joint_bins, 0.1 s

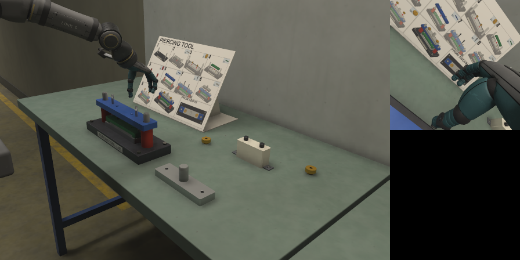R joints 35 26 19 88 8 32 -26, 580 -138 151, 1 1 -100, 100 0 1, 66, tips 13 0 105, 20 79 105, 6 79 105. Torso joints 545. Base. Camera 0 -1093 500, 59 70 -40, 77 -64 2

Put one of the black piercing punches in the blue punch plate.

128 128 128 128 128 128 128 210 128 128 128 128 128 128 128 128 128 128 129 125 128
